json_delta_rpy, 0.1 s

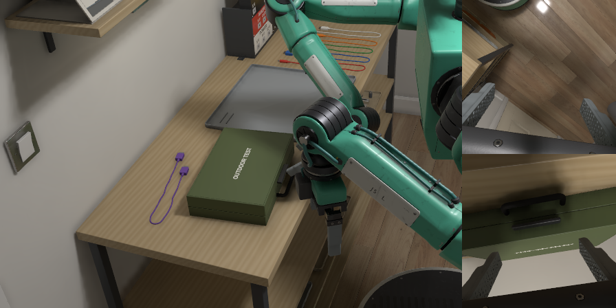R 437 -13 107, 78 -12 -62, 15 99 0, 100. L 341 492 342, -1 0 -100, -30 95 0, 110. Base. Camera 295 1333 1118, 19 -79 -59, -98 -16 -10

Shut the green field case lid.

{"right": {"position": {"x": -1.5, "y": 0.6, "z": 17.0}, "rotation": {"roll": 0.7, "pitch": 3.6, "yaw": 0.0}}}
